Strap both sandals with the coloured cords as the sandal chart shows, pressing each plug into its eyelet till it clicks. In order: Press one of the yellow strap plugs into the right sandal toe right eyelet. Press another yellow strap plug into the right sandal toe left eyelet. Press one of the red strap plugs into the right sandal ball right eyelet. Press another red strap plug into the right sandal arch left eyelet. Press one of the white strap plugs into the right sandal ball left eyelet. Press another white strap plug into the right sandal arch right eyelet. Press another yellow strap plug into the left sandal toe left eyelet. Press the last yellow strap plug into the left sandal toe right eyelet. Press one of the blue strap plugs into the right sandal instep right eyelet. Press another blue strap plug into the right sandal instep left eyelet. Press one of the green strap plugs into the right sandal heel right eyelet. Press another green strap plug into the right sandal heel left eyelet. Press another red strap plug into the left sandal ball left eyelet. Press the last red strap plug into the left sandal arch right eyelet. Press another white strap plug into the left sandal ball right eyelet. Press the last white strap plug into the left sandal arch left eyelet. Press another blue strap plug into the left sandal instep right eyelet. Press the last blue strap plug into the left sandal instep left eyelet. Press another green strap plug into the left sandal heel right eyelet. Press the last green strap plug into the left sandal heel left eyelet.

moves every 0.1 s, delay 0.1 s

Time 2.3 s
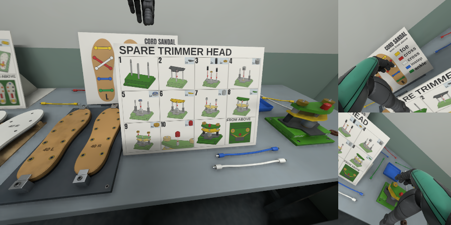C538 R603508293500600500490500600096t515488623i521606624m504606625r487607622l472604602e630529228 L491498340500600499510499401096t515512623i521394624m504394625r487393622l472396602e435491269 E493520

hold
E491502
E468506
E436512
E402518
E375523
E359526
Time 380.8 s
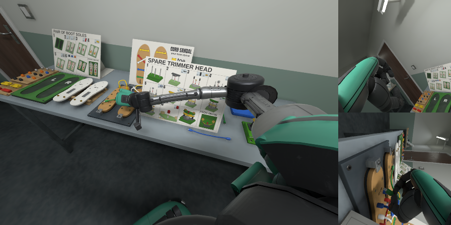C544 R454595368494561579401489501000t518538606i520552609m506545562r490543556l478542551e564546326 L399468293463566565533575443015t517475607i517432608m507457575r490460566l479461560e385524221 E470538

hold
R500501499503499498500
R500502498507497497500
R500503497510496495500
R501504497512496494500
R500504497513496494500
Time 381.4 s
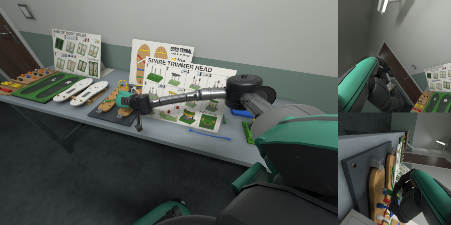C544 R454595367494555584400493497000t518538606i520552609m506545562r490543556l478542551e563547326 L399468293463566565533575443015t517475607i517432608m507457575r490460566l479461560e385524221 E470538

R500503497512496494500
R500503498510496495500
R501502499508497496500e498499501
R501503499
R501503499
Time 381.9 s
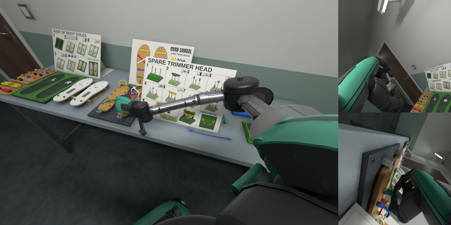C544 R454596366492538592401504490000t518538606i520552609m506545562r490543556l478542551e562548326 L399467293463566565533575443015t517475607i517432608m507457575r490460566l479461560e385524221 E470538

R501503499
R501503498
R501503497t501511494i502488492
R501503496t501513493i502487491
R501504496t502515491i503485489
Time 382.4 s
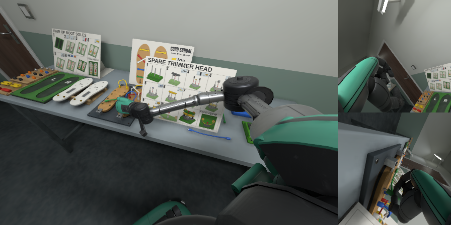C544 R454597366492537593401504490000t518538607i519552609m506545562r490543556l478542551e562548326 L399467293463566565533575443015t517475607i517432608m507457575r490460566l479461560e385524222 E470538

R501504494t502516490i503484488
R501505493t503518489i504482487
R500505493t503519488i504482486
hold
R500506496
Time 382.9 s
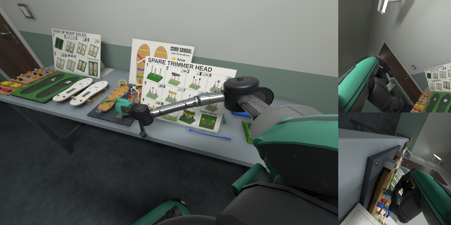C544 R455597364492536593401504490000t517538607i519552609m506545562r490543556l478542551e562548326 L399467293463566565533575443015t517475607i517432608m507457575r490460566l479461560e385524222 E470538

hold
hold
hold
hold
R500502499
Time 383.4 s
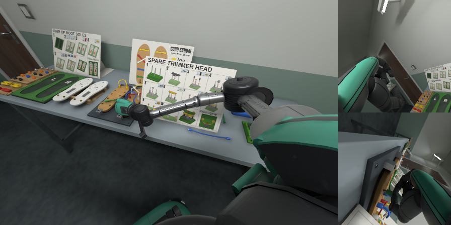C544 R454597364492537593401504490000t517538607i519552609m506545562r490543556l478542551e562549326 L399467293463566565533575443015t517475607i517432608m507457575r490460566l479461560e385524222 E470538

R500498499
R499495499
R499492500t503517489i504483488
R499491501t502512492i503487491l500501499
R500491501t501509495i502490494
